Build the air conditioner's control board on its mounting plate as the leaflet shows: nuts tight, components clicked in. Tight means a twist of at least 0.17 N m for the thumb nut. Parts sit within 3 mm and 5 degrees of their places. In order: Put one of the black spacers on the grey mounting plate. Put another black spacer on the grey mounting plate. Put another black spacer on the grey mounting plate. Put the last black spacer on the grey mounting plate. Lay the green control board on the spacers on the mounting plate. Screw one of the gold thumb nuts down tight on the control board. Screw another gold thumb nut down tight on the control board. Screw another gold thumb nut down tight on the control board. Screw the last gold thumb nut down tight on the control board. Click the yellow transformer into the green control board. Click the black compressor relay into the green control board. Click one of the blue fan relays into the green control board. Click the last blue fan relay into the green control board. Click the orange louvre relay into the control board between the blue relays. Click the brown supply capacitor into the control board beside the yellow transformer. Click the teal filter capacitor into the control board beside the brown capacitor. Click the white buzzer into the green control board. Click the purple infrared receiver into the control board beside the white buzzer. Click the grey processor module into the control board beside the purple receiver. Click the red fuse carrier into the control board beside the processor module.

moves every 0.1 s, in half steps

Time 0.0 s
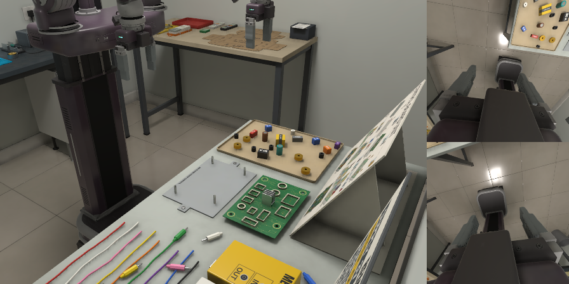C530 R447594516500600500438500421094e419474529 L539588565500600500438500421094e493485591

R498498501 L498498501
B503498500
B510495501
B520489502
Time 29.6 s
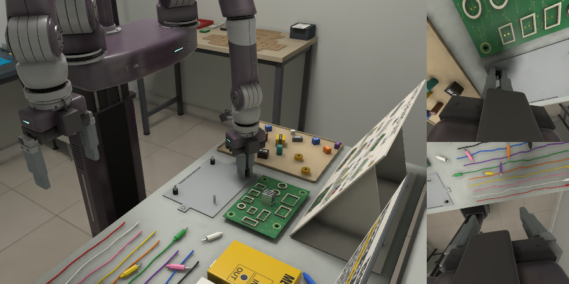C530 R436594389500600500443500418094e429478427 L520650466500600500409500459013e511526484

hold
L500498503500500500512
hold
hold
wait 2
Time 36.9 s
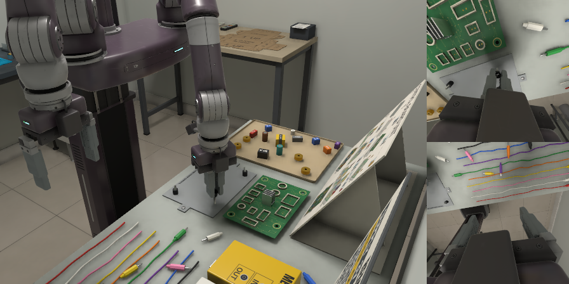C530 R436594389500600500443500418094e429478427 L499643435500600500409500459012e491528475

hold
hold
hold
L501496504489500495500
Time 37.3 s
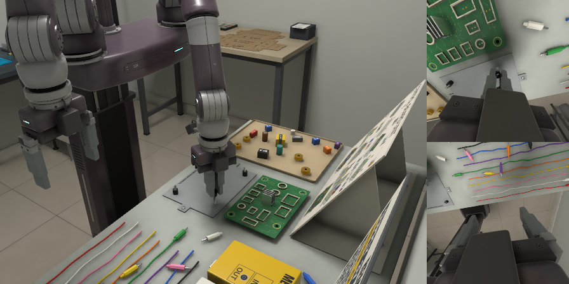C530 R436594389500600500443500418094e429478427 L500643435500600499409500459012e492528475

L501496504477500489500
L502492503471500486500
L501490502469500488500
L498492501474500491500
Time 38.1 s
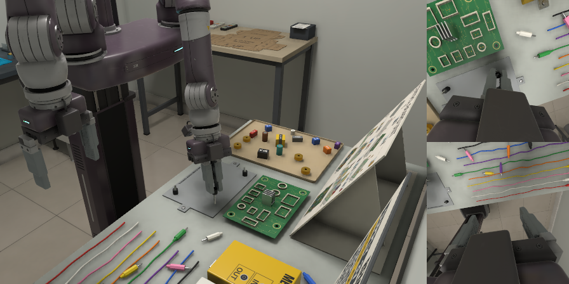C530 R436594389500600500443500418094e429478427 L499642435510596473409498459012e488524483

hold
hold
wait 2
L500500503
L498504504
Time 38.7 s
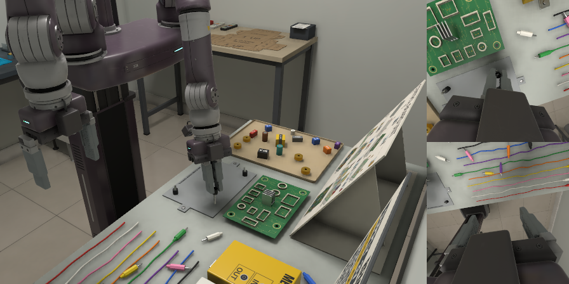C530 R436594389500600500443500418094e429478427 L500642436510596473409498459012e488525483

L498506504
L500508503
L500508503
L500510503
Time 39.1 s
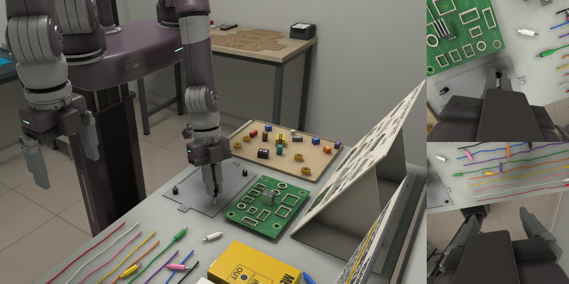C530 R436594389500600500443500418094e429478427 L499644436510596473409498459012e488527483

L500510503
L500510503
L500510503
L500510503
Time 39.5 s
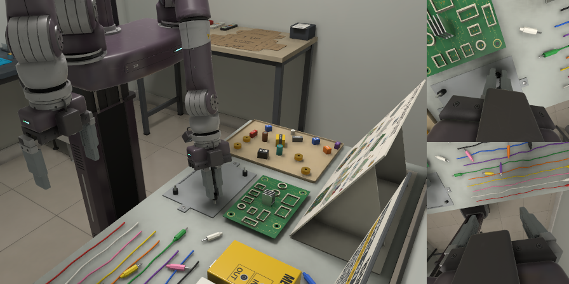C530 R436594389500600500443500418094e429478427 L499646436510596473409498459012e488529483

L500508503
L500510503
L500510503
L500510503
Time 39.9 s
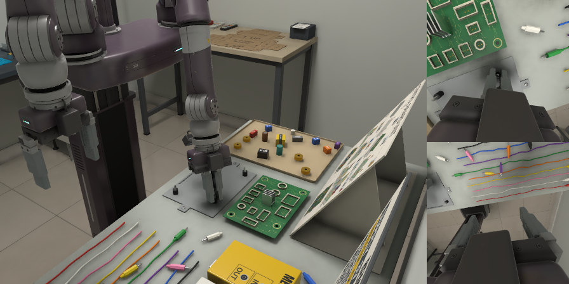C530 R436594389500600500443500418094e429478427 L499649436510596473409498459012e488532483

L500508503
hold
hold
hold
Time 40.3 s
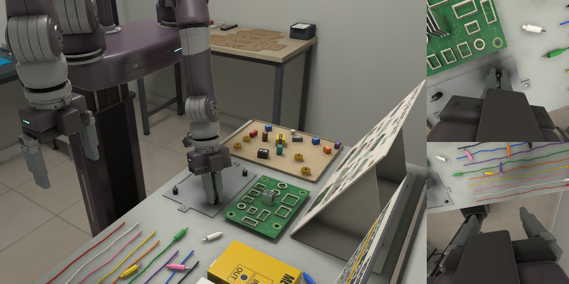C530 R436594389500600500443500418094e429478427 L499650436510596473409498459012e488533483

L501498502
hold
hold
L500498503
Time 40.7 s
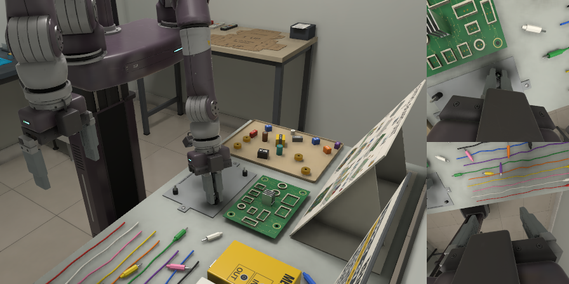C530 R436594389500600500443500418094e429478427 L499650436510596473409498459012e488532483

L500498503500500500520
hold
hold
hold
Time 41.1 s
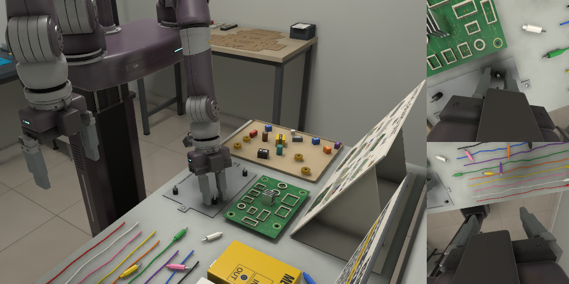C530 R436594389500600500443500418094e429478427 L499650436510596474409498459032e488532483

L500494503
L500472503
L501454502504500502500
L510458500511496505500
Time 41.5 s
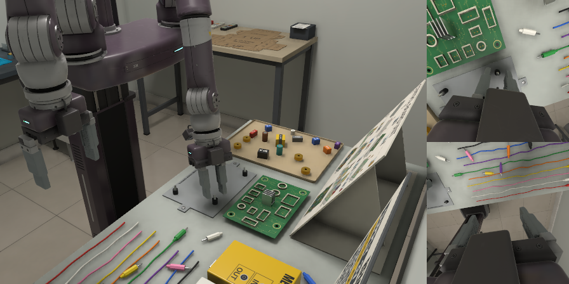C530 R436594389500600500443500418094e429478427 L500643436509596475409498458032e489527482

L520474503516492506500
L521484505517490507500
L518482502516490508500
L518480502516490508500
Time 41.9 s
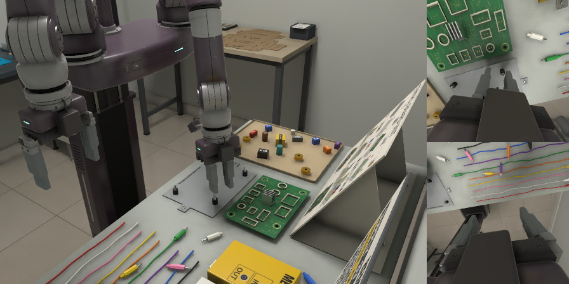C530 R436594389500600500443500418094e429478427 L504640436505599488412499452032e493521475

L521480502516490508500
L521480502519490509500
L539484497515480507500
L578492489508462504500
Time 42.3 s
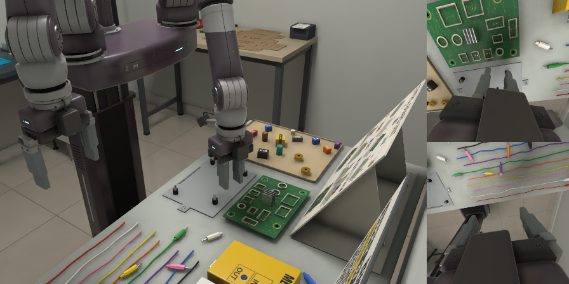C530 R436594389500600500443500418094e429478427 L512637435500600500419500441032e498523476

L602498484501450502500
L596498486497454500500
L574498490499466498500
L547498494499480498500
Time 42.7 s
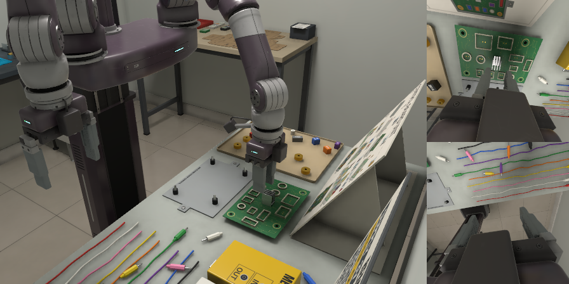C530 R436594389500600500443500418094e429478427 L530637432499600500440500420032e508531478

L526498499499490498500
L510498500
hold
L500498503
hold
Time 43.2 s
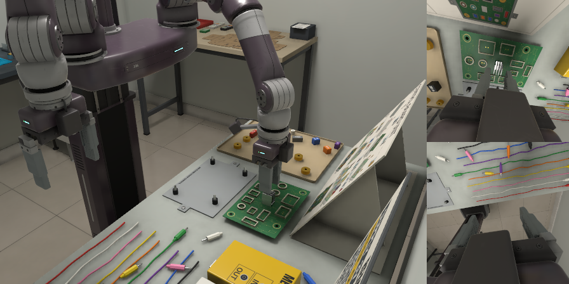C530 R436594389500600500443500418094e429478427 L532637432500600500442500418032e510532479

hold
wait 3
L500510503
L500522503
L500532503
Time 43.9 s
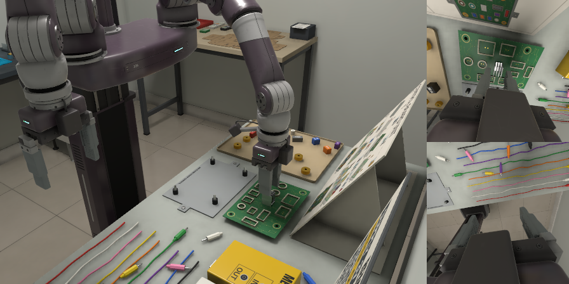C530 R436594389500600500443500418094e429478427 L532639432500600500442500418032e510535478

L500534503
L500528503
L498518501
L498508501
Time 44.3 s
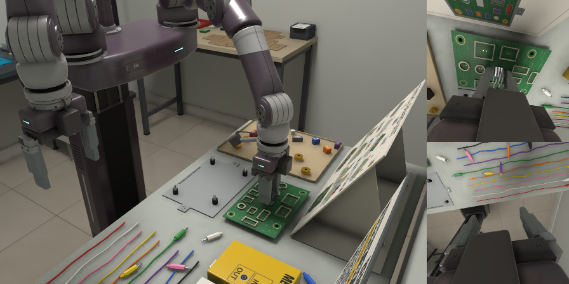C530 R436594389500600500443500418094e429478427 L532646432500600500442500418032e510541478

L500502503
hold
hold
L500498503500500500468
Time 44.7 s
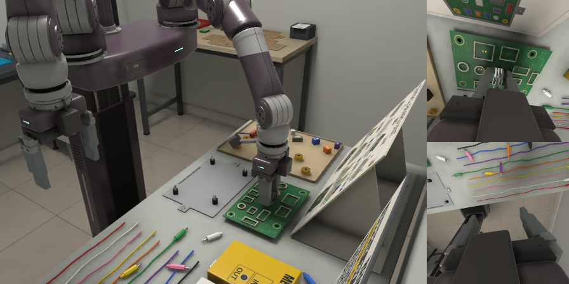C530 R436594389500600500443500418094e429478427 L532646432500600500442500418027e510541478

hold
hold
hold
L500494503
L500476503
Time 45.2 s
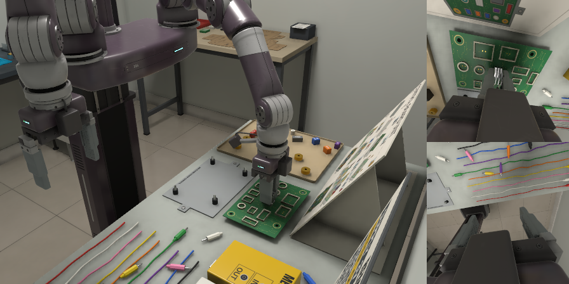C530 R436594389500600500443500418094e429478427 L532646432500600500442500418019e510541478

L495456506
L475444520
L449444539
L428462551
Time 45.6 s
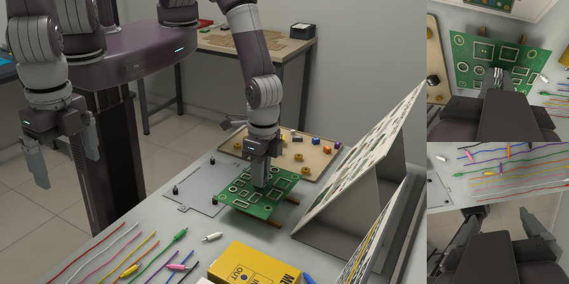C530 R436594389500600500443500418094e429478427 L525635437500600499442500418019e508527479

L417486559
L415498563
L416500562
L431508551
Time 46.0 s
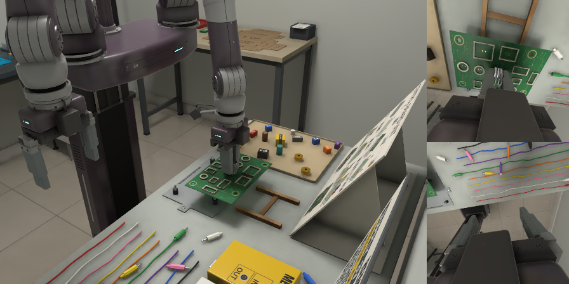C530 R436594389500600500443500418094e429478427 L507635449500600500442500418019e499515479

L447516540
L470518524
L488518511
L498512504
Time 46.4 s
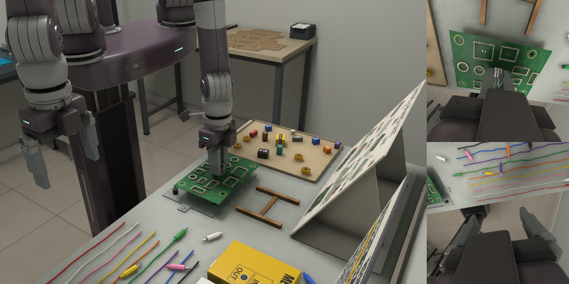C530 R436594389500600500443500418094e429478427 L502639453500600500442500418019e496516478

hold
hold
hold
L498496501
hold
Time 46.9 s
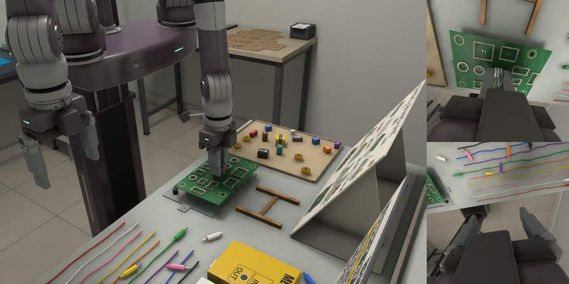C530 R436594389500600500443500418094e429478427 L502639453500600500442500418019e496517478

hold
hold
L486500512
L475502520
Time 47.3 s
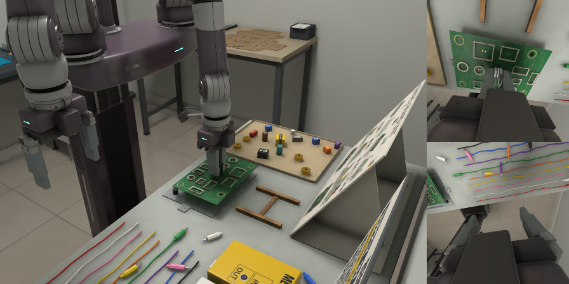C530 R436594389500600500443500418094e429478427 L501639454500600500442500418019e495517478

L474504519
L482508516
L491512509
L498514504
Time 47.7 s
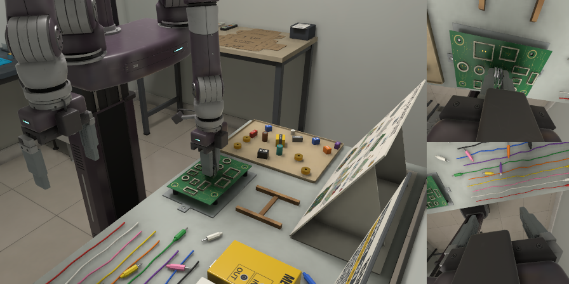C530 R436594389500600500443500418094e429478427 L497642456500600500442500418019e493518478

L500514503
L500512503
L500508503
hold
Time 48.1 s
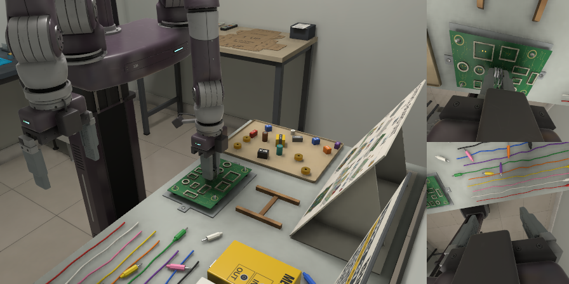C530 R436594389500600500443500418094e429478427 L497644456500600500442500418019e493520477

hold
hold
L500500503500500500516
hold
hold
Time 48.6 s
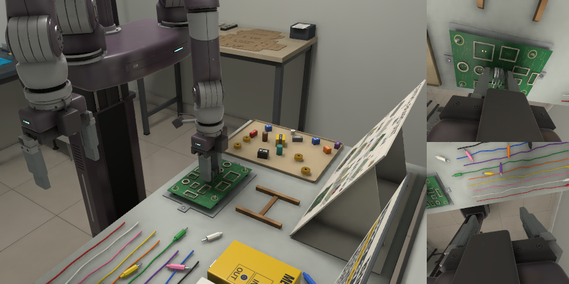C530 R436594389500600500443500418094e429478427 L497645456500600500442500418035e493520477

hold
L500486503
L500464503
L507448517500498500500
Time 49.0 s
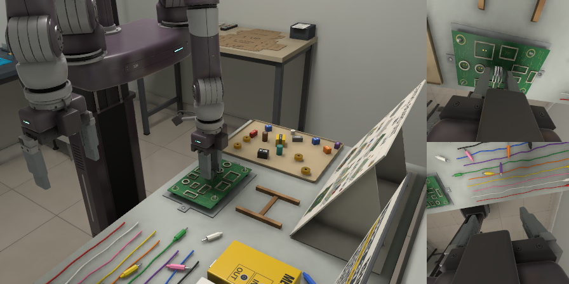C530 R436594389500600500443500418094e429478427 L497641456500600500442500418035e493517478

L520444545500492500500
L532458573500480500500
L539484590500470500500
Re499502498 L542504598500464500500e554490521
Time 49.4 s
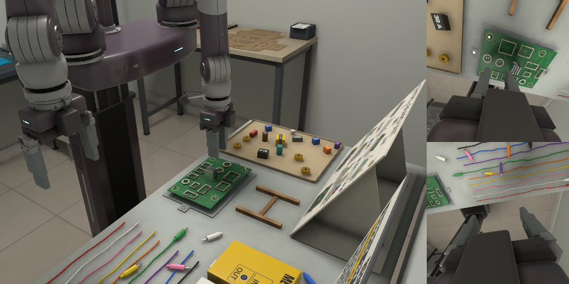C530 R436594389500600500443500418094e429478427 L503633469500600500453500412035e499507484

Re499502498 L542510600500462500500e563498519
L542512600500462500500
L543516602503462500500
L539518590502466499500
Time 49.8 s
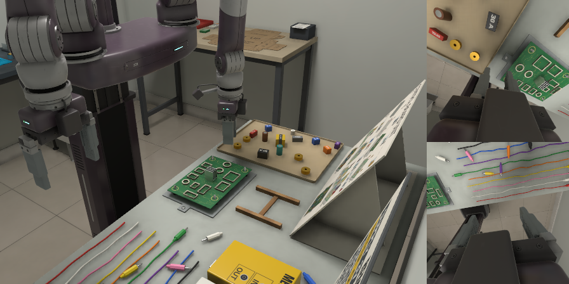C530 R436594389500600500443500418094e429478427 L512636490500600500480500402035e513508490

L530524574502472499500
L521524554502480499500
L513520535
L506512518500496500500
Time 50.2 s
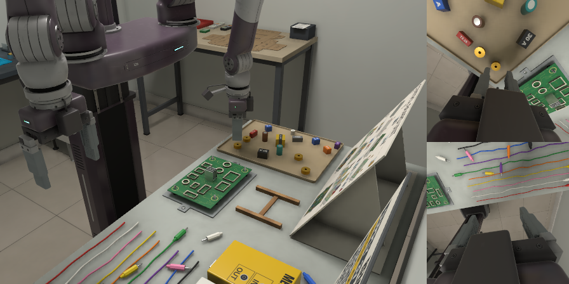C530 R436594389500600500443500418094e429478427 L517640502500600500494500400035e523513496

L503504508499498498500
hold
hold
L498500501
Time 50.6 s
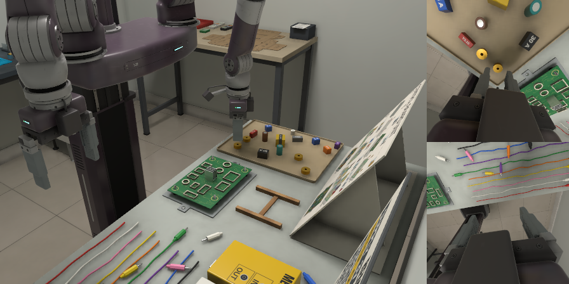C530 R436594389500600500443500418094e429478427 L518641502500600500495500400035e523514496

hold
hold
hold
L500518503500498500500
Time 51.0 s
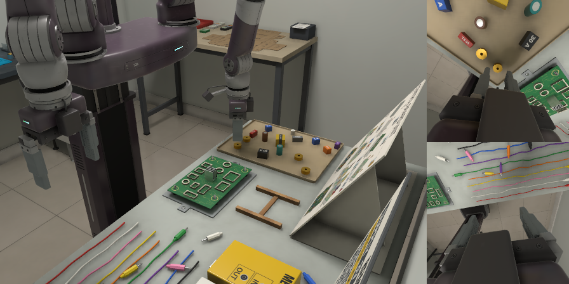C530 R436594389500600500443500418094e429478427 L518642502500600500495500400035e523514496

L500536503500496500500
L500538503
L500530503
L500516503
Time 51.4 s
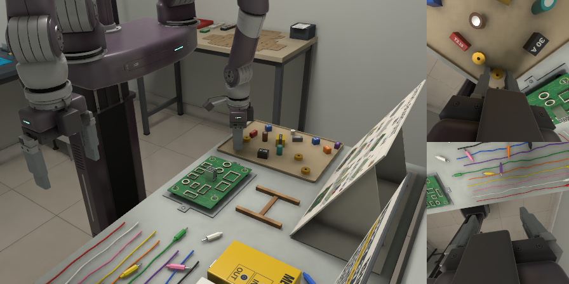C530 R436594389500600500443500418094e429478427 L518649502500600500497500400035e525522495

hold
hold
L500498503500500500465
hold
hold
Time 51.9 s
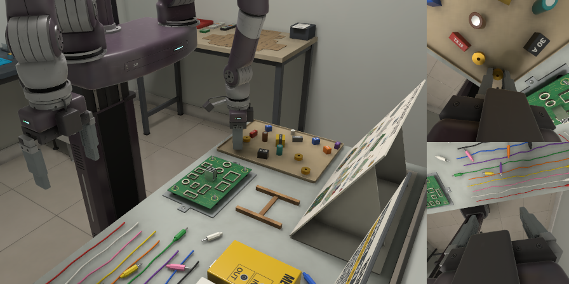C530 R436594389500600500443500418094e429478427 L518649502500600500497500400024e525523495

hold
L498496501
L498484501
L498466501
L500446497500496500500
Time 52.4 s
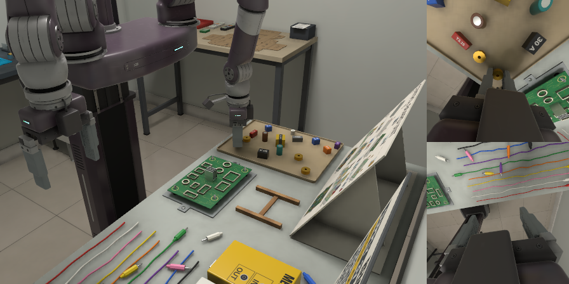C530 R436594389500600500443500418094e429478427 L518646502500600500497500400024e524519495

L501436487500486500500
L502446464500450500500
L503464442498414501500
L505480431498396501500
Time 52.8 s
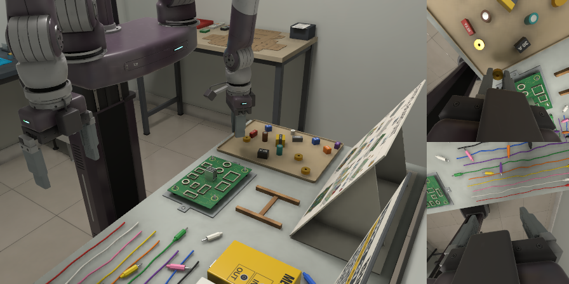C530 R436594390500600500443500418094e429478427 L518635495500600500532500405024e518508495

L508486425498392501500
L506490425498392501500
L506490425498396501500
L507492424500406500500
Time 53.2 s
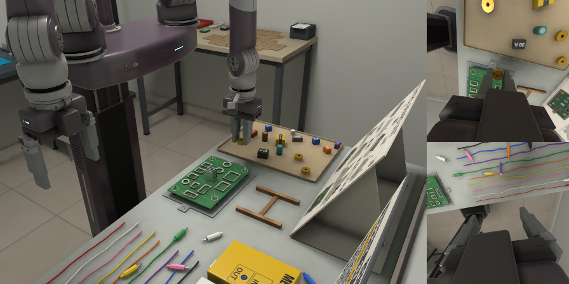C530 R436594389500600500443500418094e429478427 L519633479499600500589501455024e513507489

L508496428499422498500
L503510446499454498500
L501522467
L500522486
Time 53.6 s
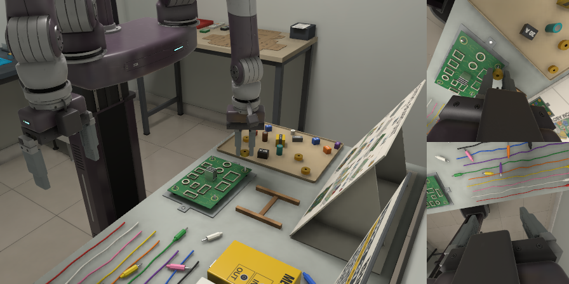C530 R436594389500600500443500418094e429478427 L520635466500600501600500491024e511511485

L500516497
L500508503
hold
hold
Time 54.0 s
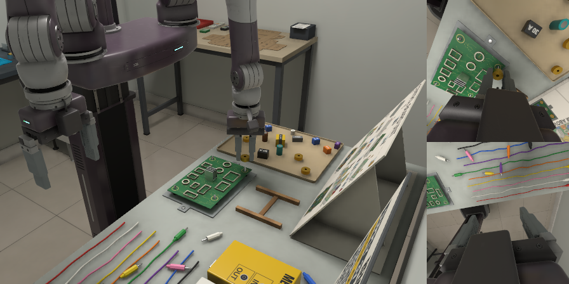C530 R436594389500600500443500418094e429478427 L520638466500600500600500490024e511513484

hold
hold
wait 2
L501508502
L500516500
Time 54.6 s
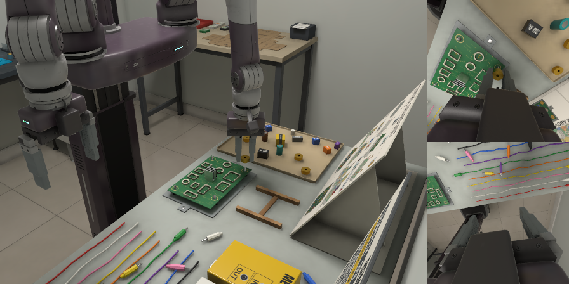C530 R436594389500600500443500418094e429478427 L520639466500600500600500490024e511514484

L498520501
L498520501
L500516503
L500510503
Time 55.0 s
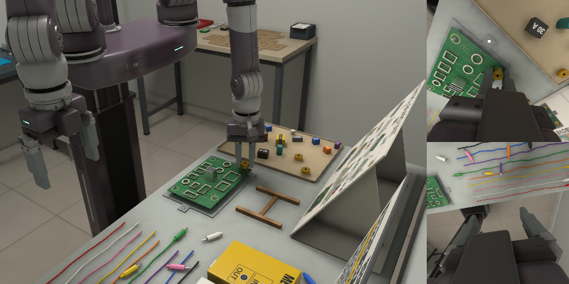C530 R436594389500600500443500418094e429478427 L520643465500600500600500490024e512518483

L500508503
L500508503
hold
L500502503
hold
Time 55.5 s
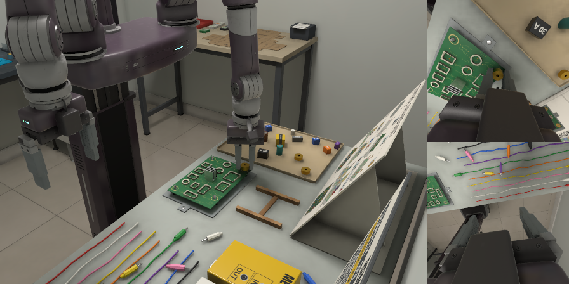C530 R436594389500600500443500418094e429478427 L520644465500600500600500490024e512520482

hold
L500498503
hold
hold
hold
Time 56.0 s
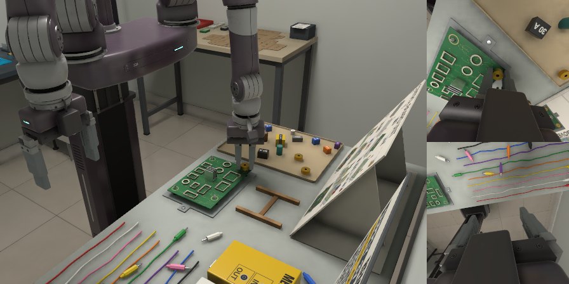C530 R436594389500600500443500418094e429478427 L520644465500600500600500490024e512520482

L500500503500528500505
L500502503500558500500
L500502503500584500500
L500502503500604500500
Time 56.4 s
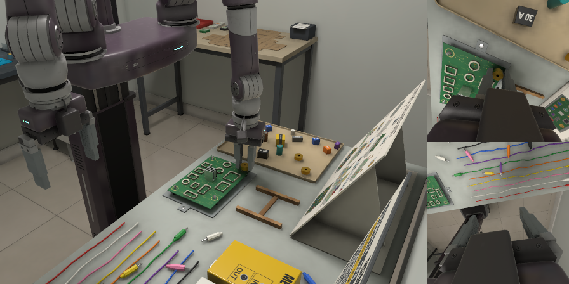C530 R436594389500600500443500418094e429478427 L520644465500600500589500455024e512520482

L500502503500612500500
L501502502500614500500
L501502502500614500500
L501502502500614500500
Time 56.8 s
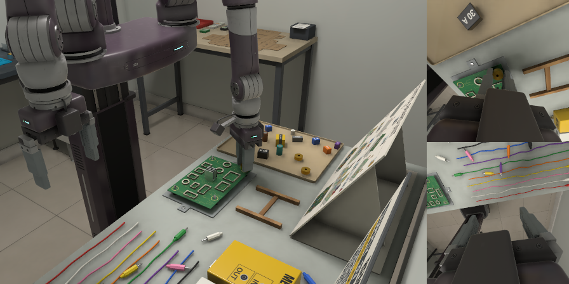C530 R436594389500600500443500418094e429478427 L520644465500600500527500404024e512520482

L500502500500614500500
L500502500499614498500
L500502500499614498500
L500502500500614500500
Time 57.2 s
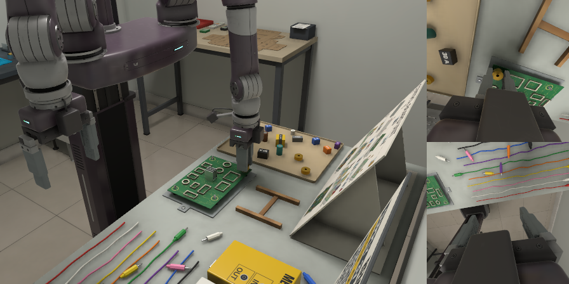C530 R436594389500600500443500418094e429478427 L520644466500600500446500416024e511520483

L500500500500614500500
L500500500500614500500
L500500500499616498500
L500500500499616498500
